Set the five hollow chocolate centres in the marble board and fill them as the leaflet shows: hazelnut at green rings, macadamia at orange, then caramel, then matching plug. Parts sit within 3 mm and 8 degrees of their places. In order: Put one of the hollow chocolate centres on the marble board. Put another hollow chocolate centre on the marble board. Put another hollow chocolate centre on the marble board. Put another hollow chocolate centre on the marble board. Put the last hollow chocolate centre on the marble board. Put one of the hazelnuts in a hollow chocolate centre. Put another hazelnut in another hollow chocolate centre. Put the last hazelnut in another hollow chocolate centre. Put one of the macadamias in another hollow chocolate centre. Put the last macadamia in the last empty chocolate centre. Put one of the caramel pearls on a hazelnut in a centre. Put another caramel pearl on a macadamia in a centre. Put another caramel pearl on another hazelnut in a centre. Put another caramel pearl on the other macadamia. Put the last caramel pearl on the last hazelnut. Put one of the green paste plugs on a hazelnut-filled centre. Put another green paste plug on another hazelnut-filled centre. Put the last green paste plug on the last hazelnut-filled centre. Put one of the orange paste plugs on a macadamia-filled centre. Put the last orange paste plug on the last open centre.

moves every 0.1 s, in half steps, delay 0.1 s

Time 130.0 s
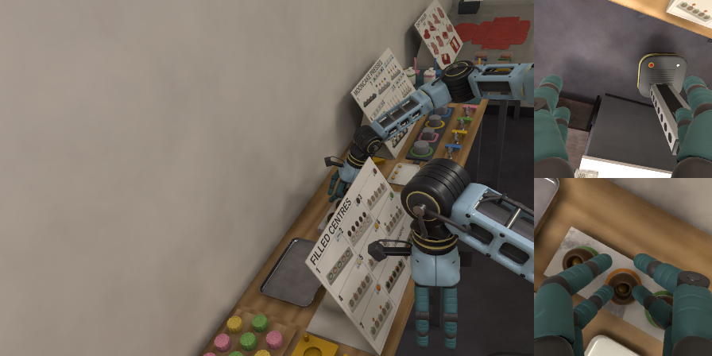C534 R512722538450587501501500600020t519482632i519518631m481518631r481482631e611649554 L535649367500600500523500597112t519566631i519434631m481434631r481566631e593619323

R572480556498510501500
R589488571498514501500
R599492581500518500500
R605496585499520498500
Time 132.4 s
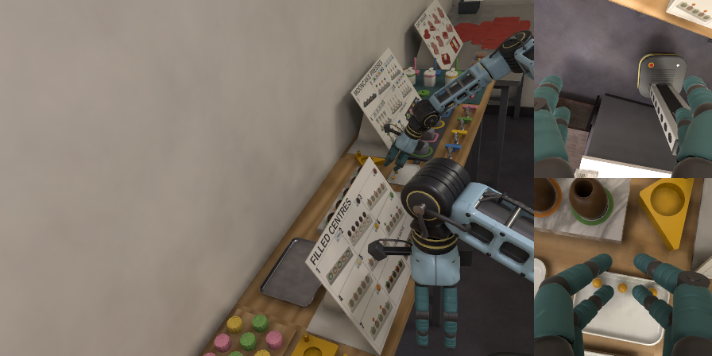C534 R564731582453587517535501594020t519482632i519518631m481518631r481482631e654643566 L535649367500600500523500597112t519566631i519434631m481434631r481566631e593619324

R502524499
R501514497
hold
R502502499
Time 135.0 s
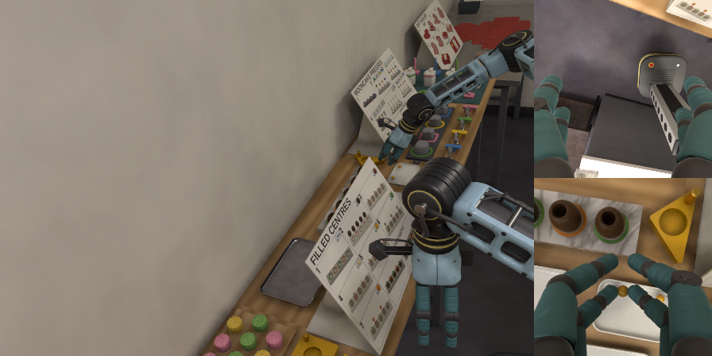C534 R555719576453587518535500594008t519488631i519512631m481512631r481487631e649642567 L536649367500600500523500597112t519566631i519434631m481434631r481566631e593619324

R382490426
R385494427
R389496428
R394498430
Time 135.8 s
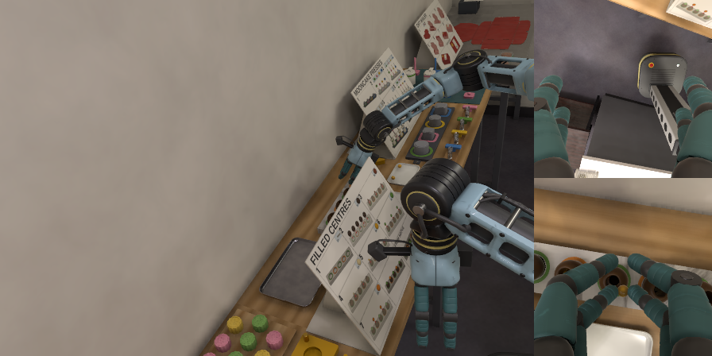C534 R520718554454587518535499594008t519488631i519512631m481512631r481487631e617647558 L535649367500600500523500597112t519566631i519434631m481434631r481566631e593619323

hold
hold
R502500499m500495499
hold
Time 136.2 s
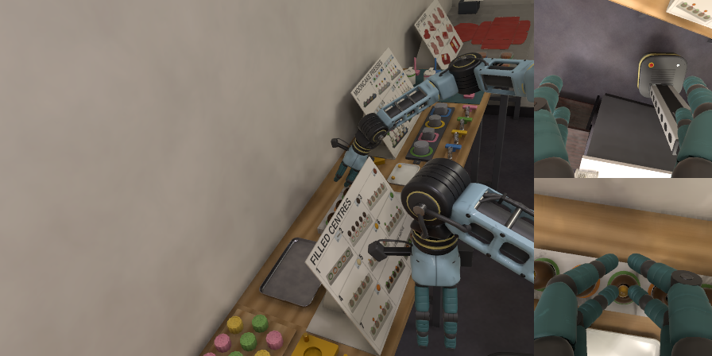C534 R518718553453587518535500594008t519488631i519512631m481513631r481488631e616647557 L535649367500600500523500597112t519566631i519434631m481434631r481566631e593619323

R504506499
R506518498m500495498
R508526499r500505498
R508528499
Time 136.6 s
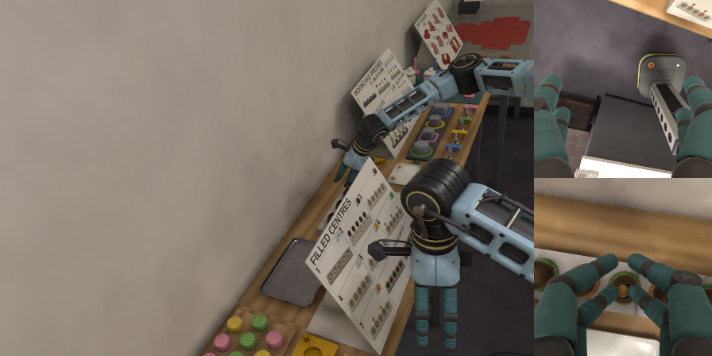C534 R519719553453587518535500594008t519488631i519512631m481512631r481488631e616648557 L535649367500600500523500597112t519566631i519434631m481434631r481566631e593619323

R506522498m500495498
hold
R502504499
hold
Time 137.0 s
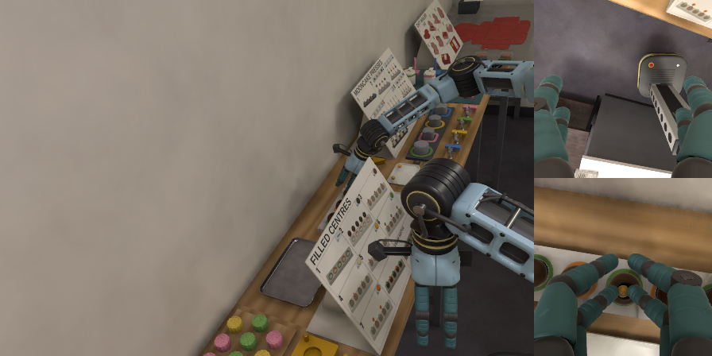C534 R519723553453587518535500594008t519488631i519512631m481512631r481488631e616649557 L535649367500600500523500597112t519566631i519434631m481434631r481566631e593619323

R503500501
Rm500494498
Rt500494500i500505500m500500498r500499499
Ri500506500m500502498r500498499
Rr500497499
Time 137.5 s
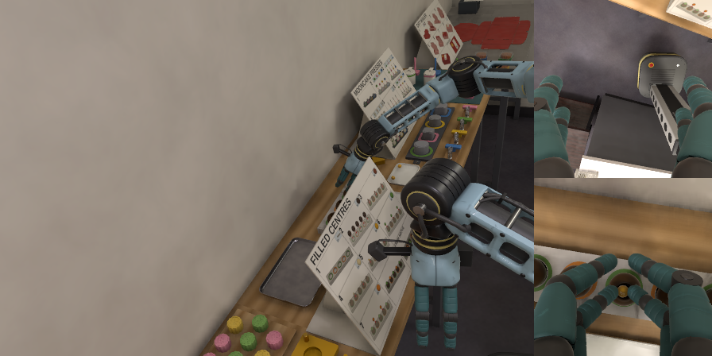C534 R519723553453587518535500594015t519484631i519515631m481513630r481486631e616649557 L535649367500600500523500597112t519566631i519434631m481434631r481566631e593619323

Rm500503499r500497499
Rm500504501r500497500
Rr500497501
hold
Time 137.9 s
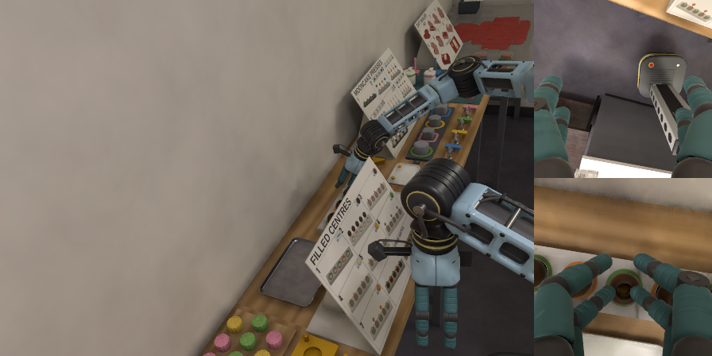C534 R519723553453587518535500594020t519482631i519518631m481517630r481483630e616649557 L535649367500600500523500597112t519566631i519434631m481434631r481566631e593619323

hold
hold
R515486506498502501500
R528476514498504501500
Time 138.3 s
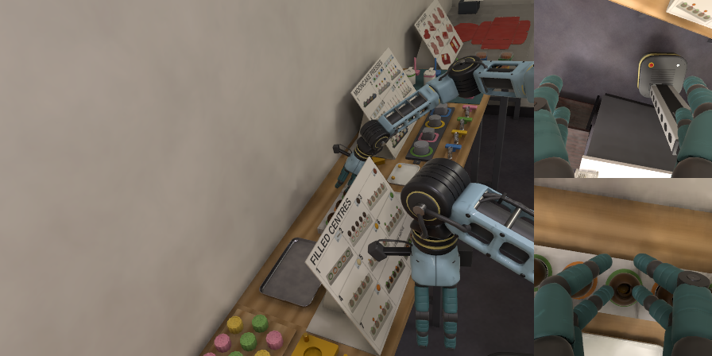C534 R519723553453587518535500594020t519482631i519518631m481517631r481482631e616649557 L535649367500600500523500597112t519566631i519434631m481434631r481566631e593619323

R556472530500510500500
R580478545500516500500
R603486554500524500500
R613494561500528500500
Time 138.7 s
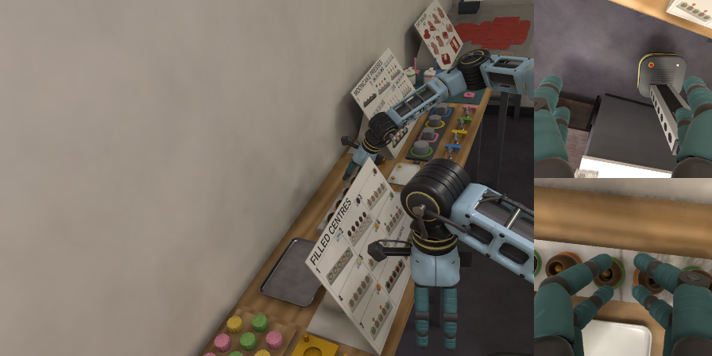C534 R531719559454586521542500591020t519482631i519518631m481518631r481482631e627646562 L535649367500600500523500597112t519566631i519434631m481434631r481566631e593619323

R620500563499532498500
R621504565499532498500
R618514562497530499500
R608524557498528501500
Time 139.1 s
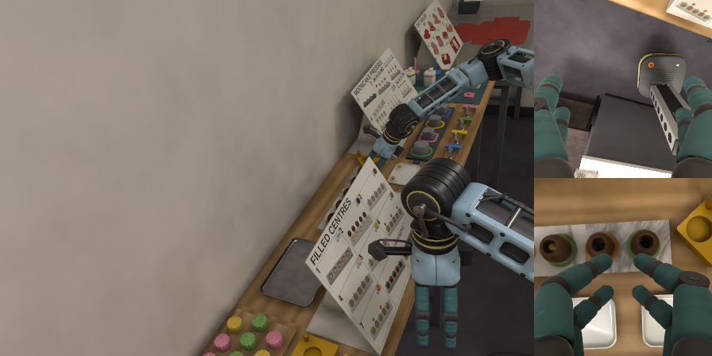C534 R550719570459586529557500582020t519482631i519518631m481518631r481482631e643644566 L535649367500600500523500597112t519566631i519434631m481434631r481566631e593619323

R579538541500520500500
R551546525499514498500
R525536511
R510520505
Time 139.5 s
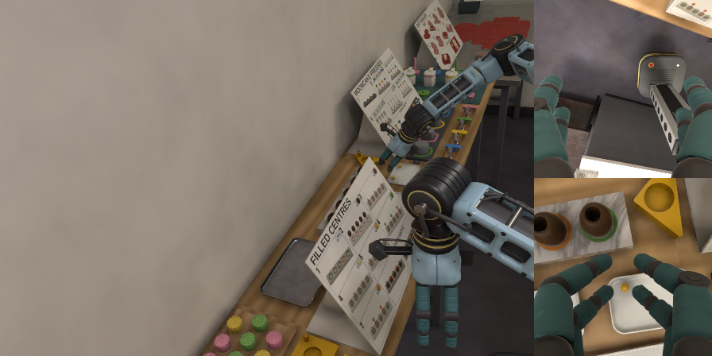C534 R560726575462587532565501576020t519482631i519518631m481518631r481482631e649643566 L535649367500600500523500597112t519566631i519434631m481434631r481566631e593619324

R504506501
hold
hold
hold
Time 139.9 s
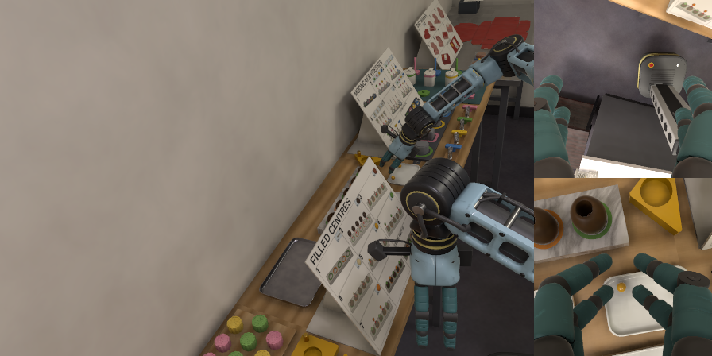C534 R561727576462587532565501576020t519482631i519518631m481518631r481482631e649644566 L535649367500600500523500597112t519566631i519434631m481434631r481566631e593619324

R502512499
R501526497502500499500
R501536497
R502538499
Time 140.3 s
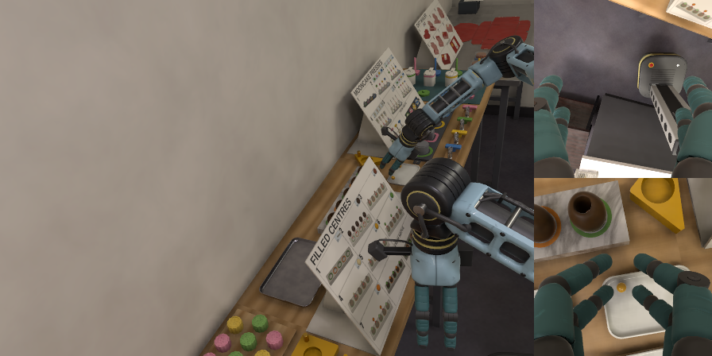C534 R561730575462587533565500576020t519482631i519518631m481518631r481482631e648645566 L535649367500600500523500597112t519566631i519434631m481434631r481566631e593619324

R502532499
R502524499501500502500
R502514499
hold
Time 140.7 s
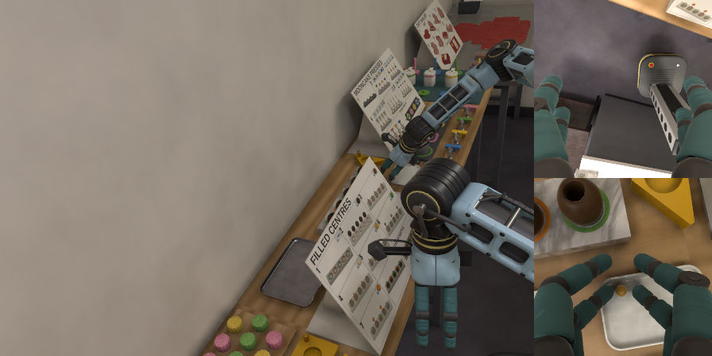C534 R561735576462587533565500576020t519482631i519518631m481518631r481482631e646646566 L535649367500600500523500597112t519566631i519434631m481434631r481566631e593619324

R502502499
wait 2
Rt500506500i500494500m500496501r500505500
hold
Rm500496500r500505500
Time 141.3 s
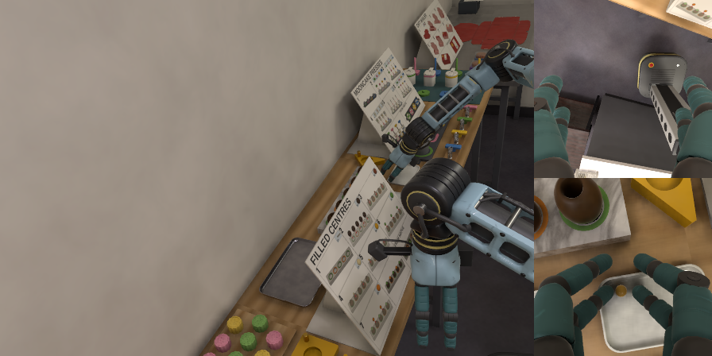C534 R561735576462586533565500576015t519485631i519516631m481516631r481483631e646646566 L535649367500600500523500597112t519566631i519434631m481434631r481566631e593619324

Rt500503499i500496499m500496499r500503499
Rt500501500i500499500m500497500r500502500
hold
Rt500499500
